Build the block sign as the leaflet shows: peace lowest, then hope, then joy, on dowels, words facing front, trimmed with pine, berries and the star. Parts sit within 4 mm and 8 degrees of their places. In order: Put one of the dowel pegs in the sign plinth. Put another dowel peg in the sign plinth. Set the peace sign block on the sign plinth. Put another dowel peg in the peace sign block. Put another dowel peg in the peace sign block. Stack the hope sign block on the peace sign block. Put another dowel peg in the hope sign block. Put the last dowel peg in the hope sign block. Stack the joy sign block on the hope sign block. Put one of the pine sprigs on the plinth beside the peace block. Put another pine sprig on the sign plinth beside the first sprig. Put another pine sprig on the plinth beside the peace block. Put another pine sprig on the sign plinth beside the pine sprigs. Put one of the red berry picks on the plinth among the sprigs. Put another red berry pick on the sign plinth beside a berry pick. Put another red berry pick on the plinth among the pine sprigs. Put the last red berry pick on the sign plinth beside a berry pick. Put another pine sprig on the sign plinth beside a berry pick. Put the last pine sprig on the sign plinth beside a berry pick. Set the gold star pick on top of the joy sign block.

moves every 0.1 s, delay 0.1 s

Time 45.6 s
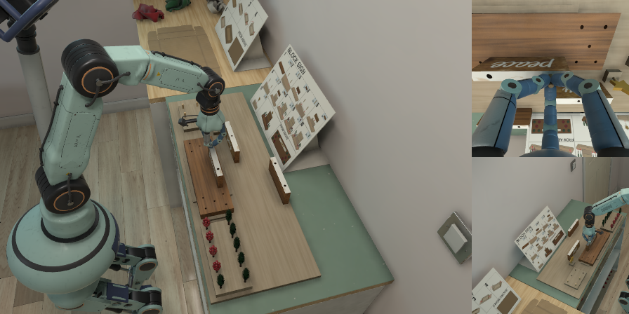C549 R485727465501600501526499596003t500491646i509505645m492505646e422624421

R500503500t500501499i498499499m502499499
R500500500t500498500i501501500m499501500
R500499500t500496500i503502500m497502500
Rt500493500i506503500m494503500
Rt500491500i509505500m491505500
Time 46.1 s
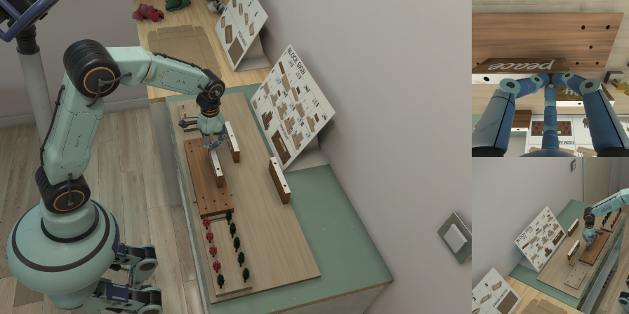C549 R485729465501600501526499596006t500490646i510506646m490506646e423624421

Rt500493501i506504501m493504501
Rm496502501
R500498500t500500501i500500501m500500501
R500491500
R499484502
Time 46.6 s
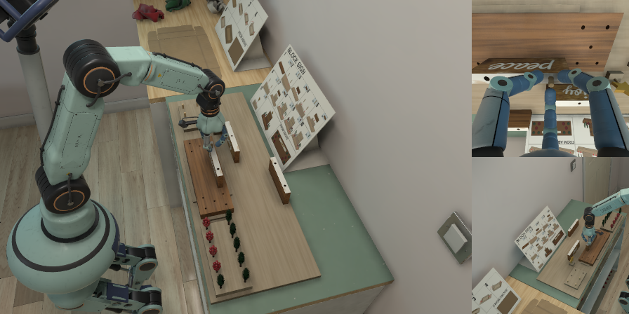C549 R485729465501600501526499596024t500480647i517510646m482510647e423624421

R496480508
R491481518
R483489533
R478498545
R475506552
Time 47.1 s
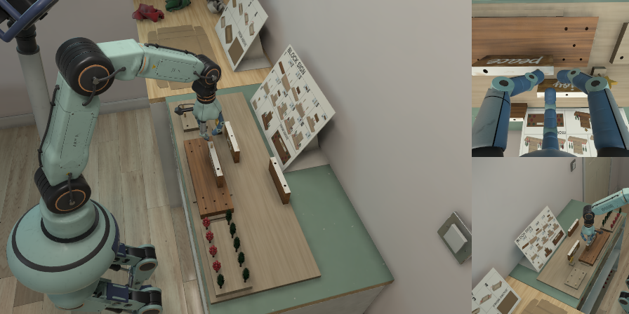C549 R481720473501600501526499596022t500481647i517510647m483509647e420623422

R474511554
R474516553
R475519552
R474521552
R474522551
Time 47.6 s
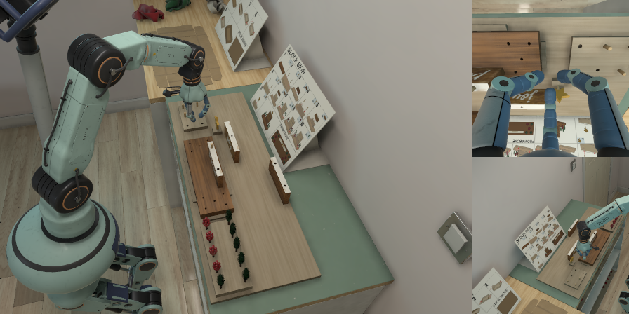C549 R467726501501600500526500596022t500481647i517510647m483509647e422629436

R476524548
R479526541
R486528528
R493528516
R498523506
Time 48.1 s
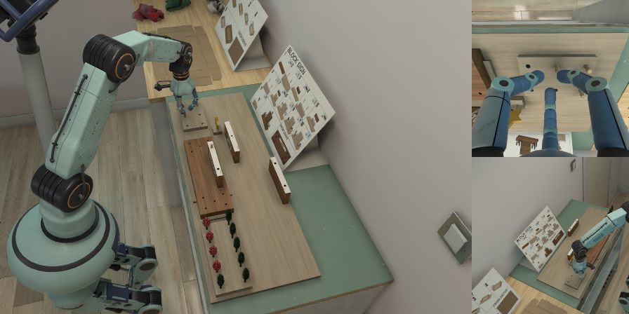C549 R455739524501600500526500596022t500481647i517510647m483509647e422639453

R500515501
R500507499
R500502500
R500500500
hold
Rt500506500i495497500m505497500
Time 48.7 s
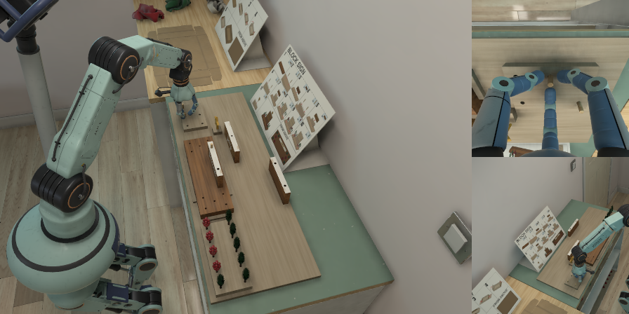C549 R454747526500600501526499596022t500481647i517510647m483509647e423642456

hold
Rt500506500i495497500m506497500
Rt500505499i495497499m505497499
Rt500506497i493496496m507496496
Rt500502500i499499500m502499500
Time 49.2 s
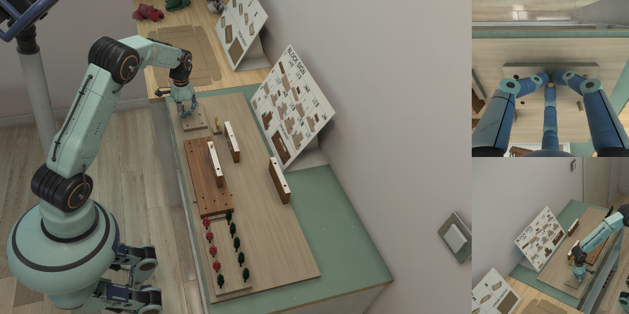C549 R454747526500600501526499596008t500489647i511506647m490506647e423642456

R500498500t500503499i496498498m505497498
R500492500t500508496i489494494m511494494
R500485500t500514492i481490488m519489487
R500480500t500512493i484491490m516491489
R502477496t500510495i486493492m514492491
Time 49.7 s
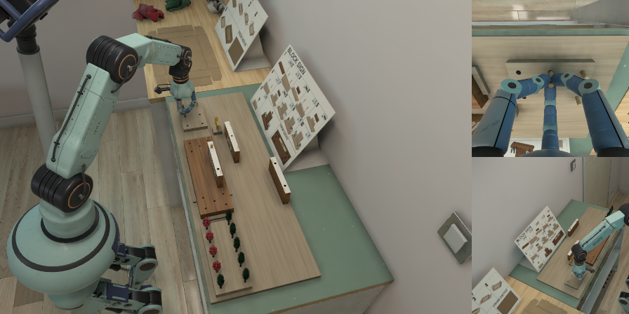C549 R454742526501600501526499596002t500491645i509505645m492504646e423640455

R507473485t500509495i487493492m513493492
R513473471
R519475457i488494492
R523480449
R525483445i488494493
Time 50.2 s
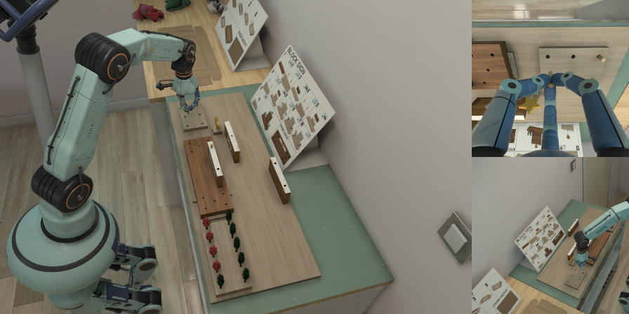C549 R460730515501600501526499596003t500491646i509505645m492504646e421632444

R524486444i487493493
R524487444
R524486444
R524485444
R523485444
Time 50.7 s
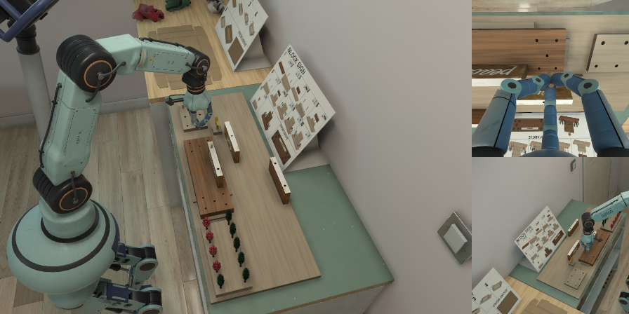C549 R474721482501600502526498596003t500491645i509505646m492504646e419624425

R523487443
R524490444t500508496i488494493m512494493
R524494446
R523499449
R518507460i489494493m511494493
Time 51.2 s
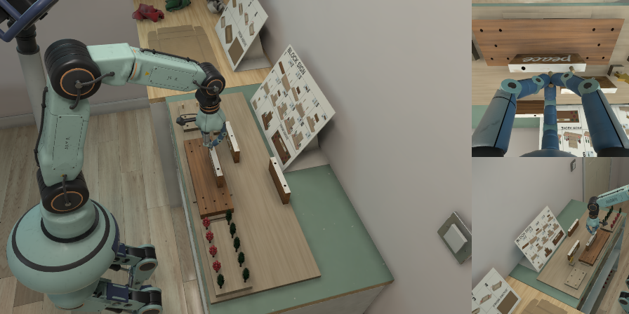C549 R487715451501600502526498596003t500491646i509505646m492504646e415620414

R513514472
R507516486
R502513496
R500508500
R500503500
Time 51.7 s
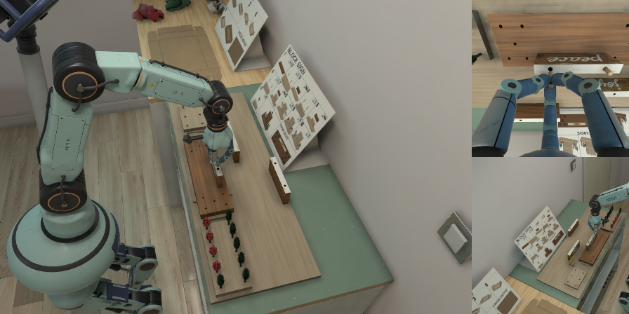C549 R492722441501600501526499596003t500491646i509505646m492504646e418621413

hold
hold
R500502500
R500504499
R500505499
R500505500
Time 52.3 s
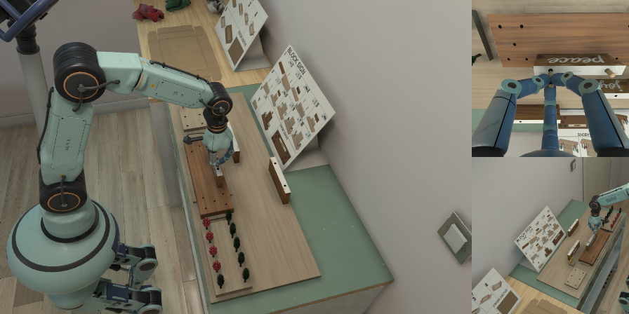C549 R492723441501600501526499596003t500491646i509505646m492504646e419621413

R500505500
R500505500
R500503500
hold
hold
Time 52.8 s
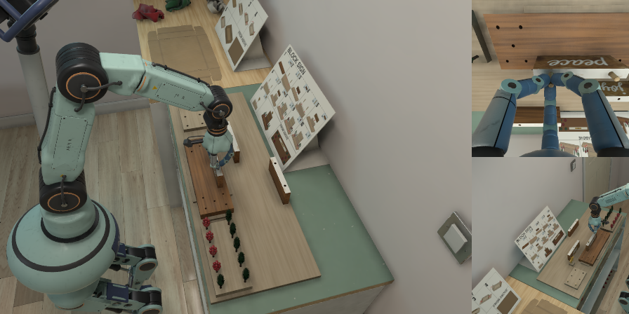C549 R492725441501600501526499596003t500491646i509505646m492504646e420622413

R500505500
R500509500
R500509500
R500507500t500506497i491496495m509495495
R500503500t500502499i497499499m503498499
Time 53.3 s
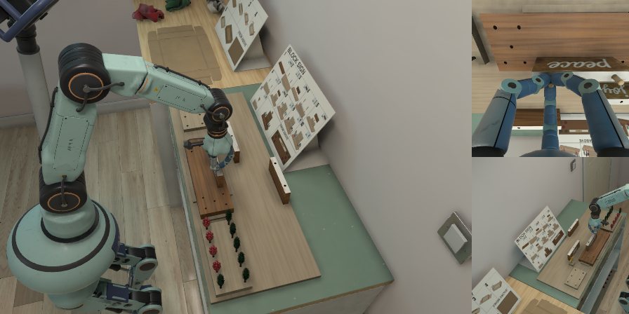C549 R492728441501600501526499596003t500491646i509505646m492504646e421622414

R500500500t500499500i501500500m499501500
Rt500497500i503501500m497502500
Rt500495500i504502500m496502500
Rt500490500i508505500m491505500
Rm493504500
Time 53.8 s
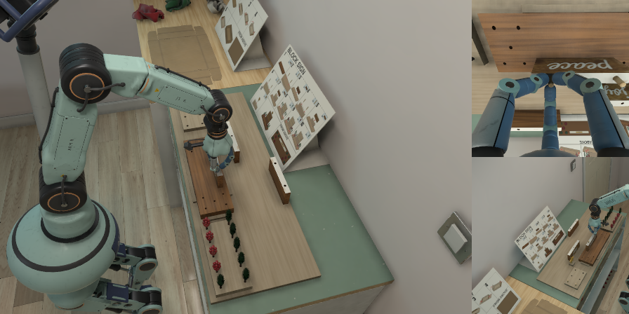C549 R492729441501600501526499596009t500488646i511506646m489506646e421622414

Ri504503500
R500498500t500494501i505503501m495503501
R500491500t500484501i514508501m486509501
R501483500500501500500t500482500i516510500m484510500
R507478500500508501500t500486500i513508500
